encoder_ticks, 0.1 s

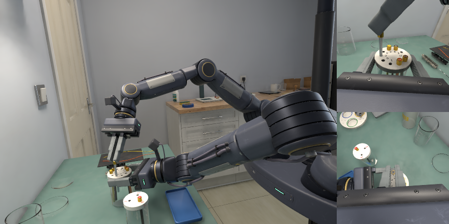R joints -15 56 -9 49 25 55 116, 700 4 161, 31 59 -75, 88 -47 0, 9. L joints 10 66 35 91 -5 -40 130, 696 -21 88, 89 -42 -16, -42 -91 -1, 74. Torso joints 480. Camera 641 574 391, -19 -96 -19, -97 21 -8
1873,2681,1951,2606,2329,2679,3366,9,2167,2797,2447,3083,1987,1592,3529,74,480

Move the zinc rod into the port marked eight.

1863,2669,1945,2570,2323,2720,3391,0,2167,2801,2443,3082,1991,1596,3529,65,480
